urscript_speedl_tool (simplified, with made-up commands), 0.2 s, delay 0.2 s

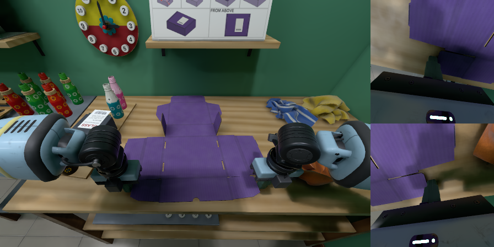R 247 456 201, 0 100 0, 100 0 3, 0. L -181 455 191, -1 100 0, 100 1 4, 0. Base. Head 0 43. Camera 1250, 0 68 73, 100 0 0

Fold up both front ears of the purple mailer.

right: speedl(in_tool([0.004, -0.016, -0.032, 0.00, 0.00, 0.00]), a=5)
right: rq_move(255)
left: speedl(in_tool([0.004, 0.017, -0.034, -0.05, -0.01, -0.01]), a=5)
left: rq_move(254)
set_base([0.000, 0.000, 0.00])
set_head([0.00, 0.00])
